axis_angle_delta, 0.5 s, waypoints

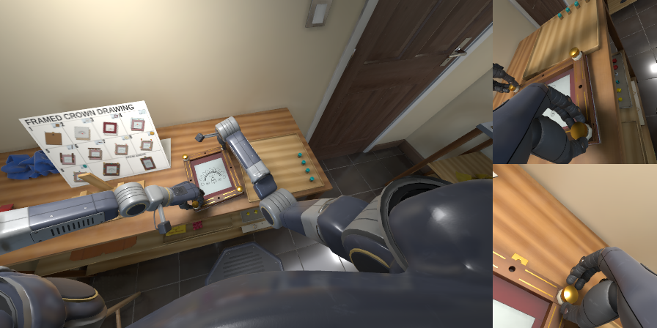R 615 -18 858, 1 1 -100, 100 9 1, 26, tips 15 26 125, 24 67 125, 6 67 125, -9 39 62, -22 39 57. L 350 128 855, 0 0 -100, -43 90 0, 17, tips 15 -29 124, 24 -60 126, 6 -61 125, -10 -42 57, -22 -42 51. Base. Head -13 57. Camera 102 -14 1467, 52 -12 -84, -22 -97 0

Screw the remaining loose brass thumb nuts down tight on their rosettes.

right position: -0.1 -0.1 -0.1; rotation: -0.02 0.00 1.00 16.2; gripper: 2.6; thumb: 0.0 0.0 0.0; index: 0.0 0.0 0.0; middle: 0.0 0.0 0.0; ring: 0.0 0.0 0.3; little: 0.0 0.0 0.2
left position: 0.1 0.1 0.0; rotation: 0.01 0.00 -1.00 16.4; gripper: 0.2; thumb: 0.1 -1.2 -0.3; index: -0.1 0.8 -0.3; middle: 0.0 0.6 -0.3; ring: 0.0 -0.1 -0.1; little: 0.1 0.0 0.0
base: 0.0 0.0 0.0
head: 0.1 -0.1
